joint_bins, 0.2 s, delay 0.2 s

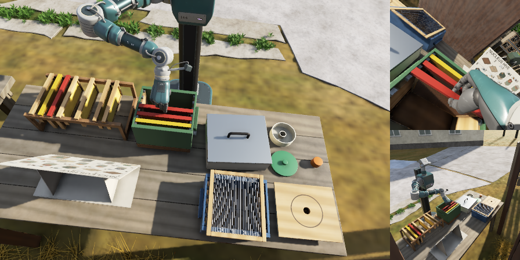R joints 93 38 -99 111 53 -74 81, 559 -50 196, 0 1 -100, 100 0 0, 5, tips 15 33 124, 16 61 125, 7 45 63, -10 43 56, -22 42 51. Torso joints 621. Base. Camera 1144 87 1052, -50 0 -87, -9 99 5

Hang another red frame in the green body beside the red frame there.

127 128 129 128 127 128 128 0 128 128 128 128 128 128 128 128 128 128 128 128 128 128 128 129 128 128 128
